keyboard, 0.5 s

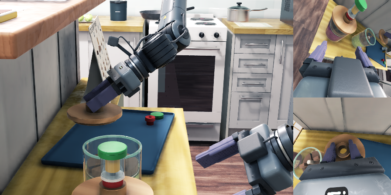R -129 321 1016, -79 58 -22, -27 -1 96, 41. L 105 333 625, -78 57 24, -2 -41 91, 94. Base. Camera 516, 0 29 96, 100 -1 0

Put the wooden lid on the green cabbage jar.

R> d40 r7 s107 q6 x4
